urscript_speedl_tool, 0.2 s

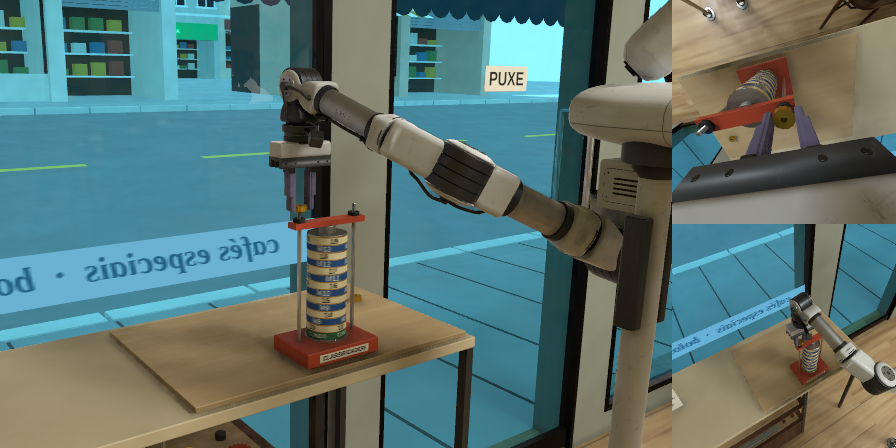R -66 254 1346, 0 100 0, -82 0 -58, 29. Base. Camera 583, 0 21 98, 100 -1 0

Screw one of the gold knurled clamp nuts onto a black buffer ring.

speedl(in_tool([-0.002, -0.002, -0.014, -0.02, 0.00, -0.01]), a=5)
rq_move(255)
set_base([0.000, 0.000, 0.00])
